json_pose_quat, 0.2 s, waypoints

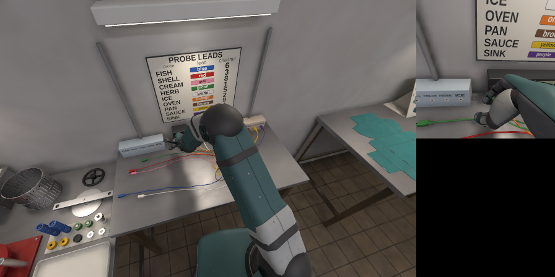R 599 370 956, 5 59 -80, 99 -14 -4, 13, tips 15 27 124, 15 67 126, 6 43 74. Base. Head 0 48. Camera 19 173 1661, 67 -1 -74, -1 -100 0
{"arm": {"position": [0.599, 0.370, 0.956], "rotation": [0.219, -0.722, -0.616, -0.224], "gripper": 0.013, "thumb": [0.015, 0.027, 0.124], "index": [0.015, 0.067, 0.126], "middle": [0.006, 0.043, 0.074]}, "base": [0.000, 0.000, 0.000], "head": [-0.009, 0.839]}

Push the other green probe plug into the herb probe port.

{"arm": {"position": [0.587, 0.422, 0.950], "rotation": [0.218, -0.692, -0.654, -0.214], "index": [0.015, 0.067, 0.125], "middle": [0.007, 0.044, 0.075]}, "head": [-0.009, 0.837]}
